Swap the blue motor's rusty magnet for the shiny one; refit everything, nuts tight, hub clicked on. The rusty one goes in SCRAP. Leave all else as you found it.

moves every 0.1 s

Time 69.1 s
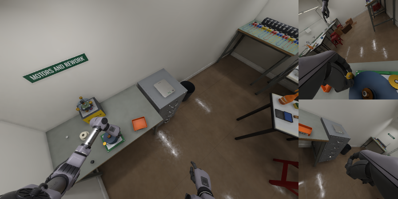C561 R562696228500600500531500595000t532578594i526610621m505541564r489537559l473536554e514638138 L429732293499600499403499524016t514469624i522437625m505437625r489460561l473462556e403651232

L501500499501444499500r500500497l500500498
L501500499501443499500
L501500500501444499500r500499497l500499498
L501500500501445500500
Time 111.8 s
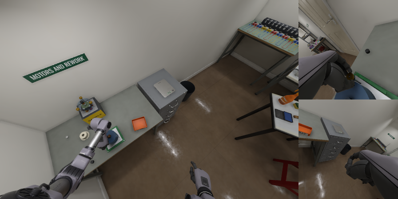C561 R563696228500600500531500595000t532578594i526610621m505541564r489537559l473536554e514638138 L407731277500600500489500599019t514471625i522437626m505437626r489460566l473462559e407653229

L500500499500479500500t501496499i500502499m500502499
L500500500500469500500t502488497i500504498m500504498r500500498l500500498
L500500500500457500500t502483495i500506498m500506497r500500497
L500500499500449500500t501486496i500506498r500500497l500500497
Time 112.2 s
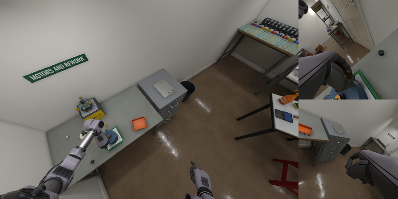C561 R562696229500600500531500595000t532578594i526610621m505541564r489537559l473536554e514638138 L407732277499600500443499582017t515469624i522437626m505437625r489460563l473462557e397649229

L500500499500447499500t502486496i499507498m500506498r500500497
L501500499501445499500t502485495i499508497m500507497r500500497l500500498
L501500499501446499500t503484494r500500497l500500498
L501500499501445499500r500499497l500500498
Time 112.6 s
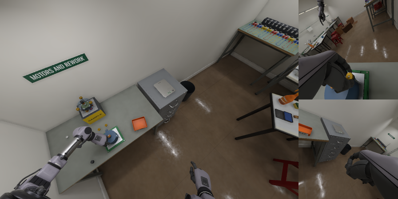C561 R562696228499600500531500595000t532578594i526610621m505541564r489537559l473536554e514638138 L407732277499600500402499519017t514470624i522438625m505438625r489460560l473462555e381639220

L501500500501446499500r500499497l500499498
L501499499501445500500
L501500499501449500500r500499498l500499498
L501500500501451500500
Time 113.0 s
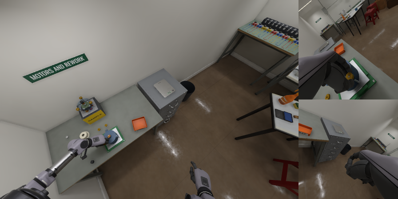C561 R562696229500600500531500595000t532578594i526610621m505541564r489537559l473536554e514638138 L407732277500600499415499447016t515469624i522438625m505437625r488458557l473461552e375632207

L500500500501454500500
L500500500501458500500t502484496r500499499l500499499
L500499500501460501500
L500499500501461501500
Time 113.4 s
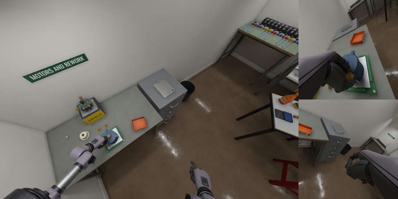C561 R563696228500600500531500595000t532578594i526610621m505541564r489537559l473536554e513638138 L407732277501600498460499408016t515469624i522437625m505437625r488457555l472460551e384635192

L501500500501462501500
L501500500501461501500
L501500500501458502500
L501500501501454502500
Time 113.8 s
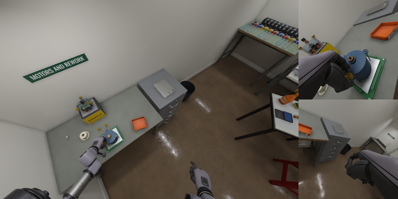C561 R563696229500600500531500595000t532578594i526610621m505541564r489537559l473536554e513638138 L408732277501600499516499401016t514469624i522437625m505437625r488457555l472460551e398641185

L500500501501451501500
L500500501501447501500
L499500501500446501500
L499500501500446501500
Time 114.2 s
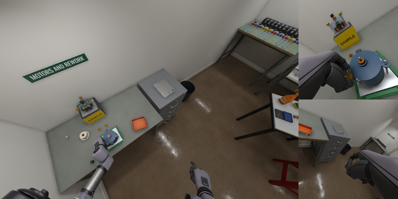C561 R563696228500600500531500595000t532578594i526610621m505541564r489537559l473536554e513638138 L408732277501600500572500431017t514469624i522437625m505437625r488457555l472460551e413648187

L499500501499445501500
L499500500499446500500
L499500500499446500500
L499500500499445501500
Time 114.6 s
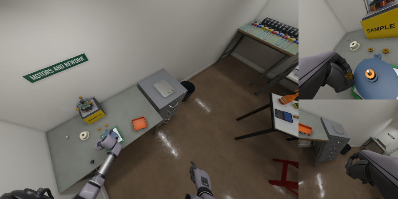C561 R563696229500600500531500595000t532578594i526610621m505541564r489537559l473536554e513638138 L407732278501600501599499511016t514469624i522438625m505437625r488457555l472460551e423655201

L499500500498445501500
L499500499499445500500
L499499499499453500500
L500499499498464500500
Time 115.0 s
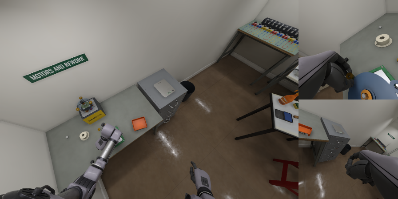C561 R563696229500600500531500595000t532578594i526610621m505541564r489537559l473536554e514638138 L407732277499600501568499574017t514469624i522438625m505437625r488457555l472460551e422657218

L500500499498479499500
L500500499499491499500
hold
hold
